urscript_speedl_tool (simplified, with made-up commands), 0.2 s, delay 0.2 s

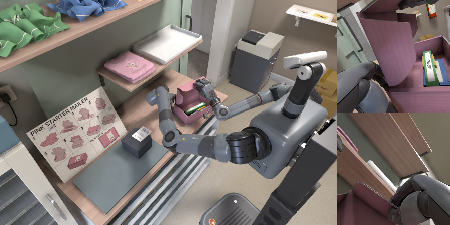R 160 871 1094, -57 20 79, -12 -98 17, 0, tips 16 42 123, 24 55 124, 6 55 125, -13 56 120. L 41 1032 1084, 33 94 5, -41 19 -89, 60, tips 17 -8 123, 27 -85 124, 6 -85 125, -16 -85 121. Base. Camera 1933, 0 71 71, 100 0 0

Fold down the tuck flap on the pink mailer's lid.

right: speedl(in_tool([0.001, 0.045, -0.002, 0.64, 0.01, 0.02]), a=5)
right: rq_move(255)
right: set_thumb([-0.010, -0.087, 0.031])
right: set_index([0.005, 0.045, 0.015])
right: set_middle([0.000, 0.035, 0.010])
right: set_ring([0.000, 0.010, 0.000])
left: speedl(in_tool([0.000, 0.000, 0.000, 0.00, 0.00, 0.00]), a=5)
left: rq_move(96)
left: set_thumb([0.000, 0.000, 0.000])
left: set_index([0.000, 0.000, 0.000])
left: set_middle([0.000, 0.000, 0.000])
left: set_ring([0.000, 0.000, 0.000])
set_base([0.000, 0.000, 0.00])
